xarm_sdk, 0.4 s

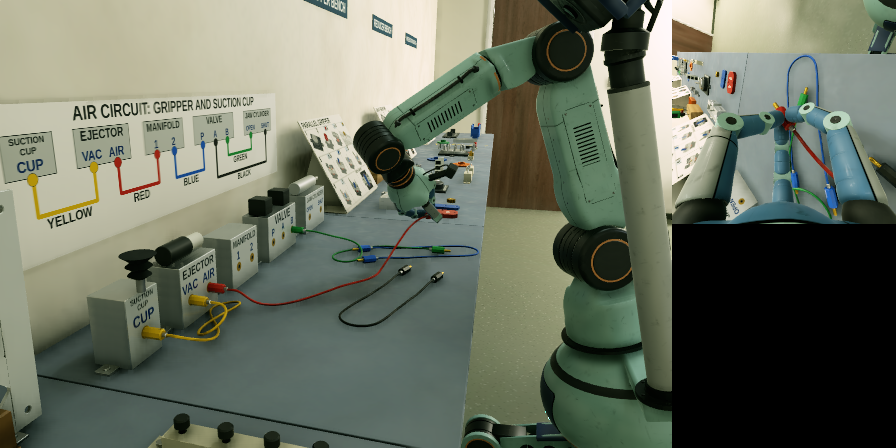R 307 -57 104, -30 -72 -62, 24 58 -78, 6, tips 0 -8 141, 12 4 143, -12 3 143. Base. Camera 176 1053 371, 28 -92 -26, -96 -29 0
arm.set_servo_cartesian([307.1, -56.6, 104.2, -128.6, 0.2, 157.7])
arm.set_gripper_position(38)
arm.move_thumb(0.0, -8.4, 141.1)
arm.move_index(12.0, 3.6, 142.6)
arm.move_middle(-12.3, 3.4, 142.9)
base.move(0.0, 0.0, 0.0)

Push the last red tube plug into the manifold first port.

arm.set_servo_cartesian([293.2, -47.2, 105.8, -128.6, 0.2, 158.2])
arm.move_thumb(0.0, 0.4, 135.9)
arm.move_index(-16.1, -4.3, 122.6)
arm.move_middle(15.7, -4.6, 123.0)
